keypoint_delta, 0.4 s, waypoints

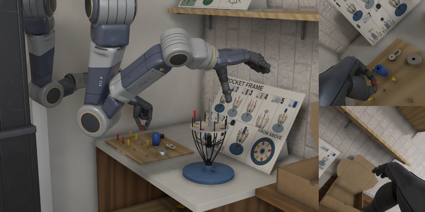R 216 219 1127, 50 82 28, 72 -58 39, 96, tips 15 -12 123, 21 106 124, 4 106 125, -13 107 122, -28 104 102. L -64 509 1718, 1 100 0, -92 1 -40, 0, tips 14 -38 124, 17 -55 125, 7 -44 68, -10 -40 61, -21 -40 55. Base. Camera 597, 0 24 97, 100 0 0

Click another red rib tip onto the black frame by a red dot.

R500500500 L563448449498500497499500497t503487495i502513495m500500496r500499497l500499497 B500500500
